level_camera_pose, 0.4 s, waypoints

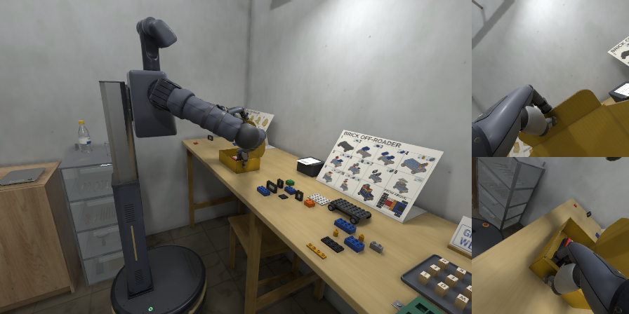R 49 436 1142, 0 100 1, -60 -1 80, 3, tips 15 37 123, 20 56 124, 4 54 125, -13 51 122, -28 53 110. L 68 207 1279, 62 72 32, -64 70 -32, 0, tips 14 -38 124, 17 -51 125, 5 -52 124, -13 -52 122, -29 -56 110. Base. Camera 477, 1 32 95, 100 -3 0
R512609536500600501440499580003t500500500i500500500m500500500r500500500l500500500 L517552570562572532436570468000t500500500i500500500m500500500r500500500l500500500 B500500500

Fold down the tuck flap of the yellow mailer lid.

R512610536500600500440500580000t502530486i500485493m501490495r501495498 L515559569572558538449582473000t505473488i503515494m500505497r501505498l503504499
